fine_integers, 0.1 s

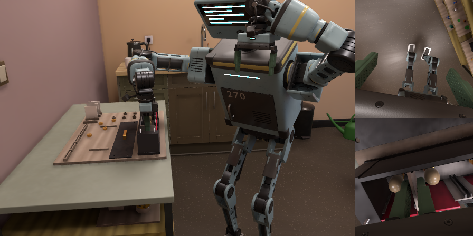R 530 -239 90, 0 0 -100, -73 -68 0, 12. L 401 161 353, 0 0 -100, 0 -100 0, 110. Base. Camera 1320 579 546, -72 -60 -34, -63 78 -3
52960,-23856,9023,28771,-12573,42,1170,40101,16130,35316,31401,-12,-7,11000,0,0,0

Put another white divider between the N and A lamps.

52952,-23854,9136,28773,-12578,40,1770,40084,16128,35340,31401,-13,0,11000,9,8,-1
